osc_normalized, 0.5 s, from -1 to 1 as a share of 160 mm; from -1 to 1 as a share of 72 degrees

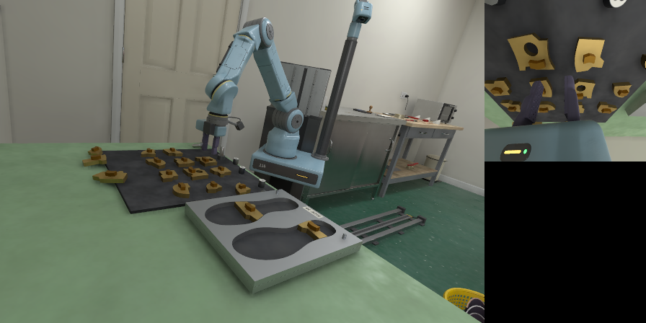R 543 -152 75, 0 1 -100, 38 93 1, 35. Camera 1356 172 336, -92 -25 -31, -31 94 17

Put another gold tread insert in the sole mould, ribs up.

[-0.132, -0.129, -0.045, -0.001, 0.000, -0.100, 0.02]
